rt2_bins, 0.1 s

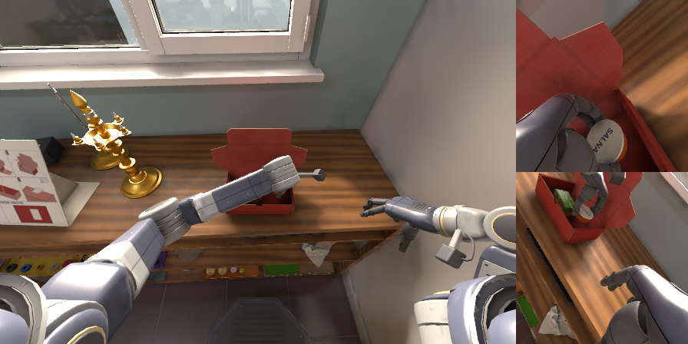R 316 -331 153, 0 0 -100, 87 50 0, 96, tips 15 -10 124, 23 103 125, 7 104 125, -10 40 66, -21 39 60. L 496 -71 90, -1 1 -100, -100 1 1, 46, tips 15 -15 124, 24 -76 126, 6 -74 126, -10 -43 56, -22 -41 51. Base. Head 0 50. Camera 110 -3 632, 64 0 -77, 0 -100 0

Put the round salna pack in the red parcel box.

0 128 128 128 128 128 128 0 128 128 128 128 128 128 128 128 128 128 128 128 128 128 128 130 128 111 128 128 128 173 128 128 128 128 128 128 128 128 128 128 128 128 128 128 128 128 128 128 128 128
